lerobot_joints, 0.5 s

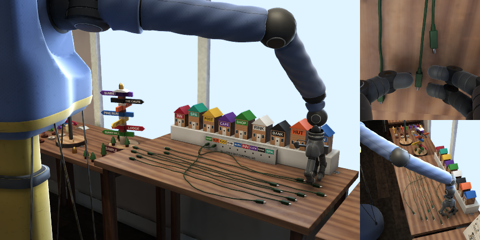R joints 71 79 -110 65 -53 10 101, 518 -954 23, -1 -3 -100, 94 -34 0, 20, tips 0 -22 159, 15 21 160, -15 21 160. Torso joints 886. Base. Camera -1039 -843 649, 93 27 -25, 28 -96 0
{"j1.pos": 70.9, "j2.pos": 78.7, "j3.pos": -110.0, "j4.pos": 65.0, "j5.pos": -52.8, "j6.pos": 9.6, "j7.pos": 101.0, "grip.pos": 13, "thumb_x.pos": 0.0, "thumb_y.pos": -21.9, "thumb_z.pos": 158.7, "index_x.pos": 15.2, "index_y.pos": 20.9, "index_z.pos": 160.3, "middle_x.pos": -15.2, "middle_y.pos": 20.7, "middle_z.pos": 159.9, "t1.pos": 886.1, "forward.pos": 0.0, "left.pos": 0.0, "turn_left.pos": 0.0}

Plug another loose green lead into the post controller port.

{"j1.pos": 69.1, "j2.pos": 77.8, "j3.pos": -110.0, "j4.pos": 64.1, "j5.pos": -51.0, "j6.pos": 10.1, "j7.pos": 101.5, "grip.pos": 13, "thumb_x.pos": 0.0, "thumb_y.pos": -21.8, "thumb_z.pos": 158.7, "index_x.pos": 15.2, "index_y.pos": 20.8, "index_z.pos": 160.4, "middle_x.pos": -15.2, "middle_y.pos": 20.6, "middle_z.pos": 160.0, "t1.pos": 886.1, "forward.pos": 0.0, "left.pos": 0.0, "turn_left.pos": 0.0}
